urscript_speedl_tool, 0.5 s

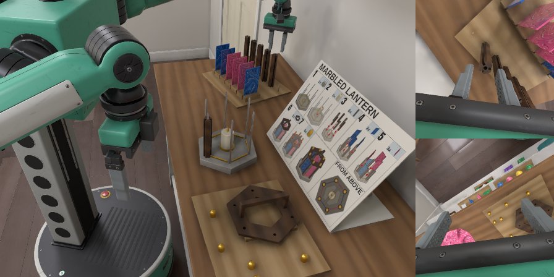R -121 418 438, 0 100 0, 18 0 98, 110. L 269 561 1263, 0 100 0, -92 0 38, 36. Base. Camera 740, 1 63 78, 100 -1 0

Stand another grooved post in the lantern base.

speedl(in_tool([0.000, -0.001, 0.000, 0.00, 0.00, 0.00]), a=5) # right
rq_move(0) # right
speedl(in_tool([-0.002, 0.003, 0.042, 0.00, 0.00, 0.00]), a=5) # left
rq_move(173) # left
set_base([0.000, 0.000, 0.000])
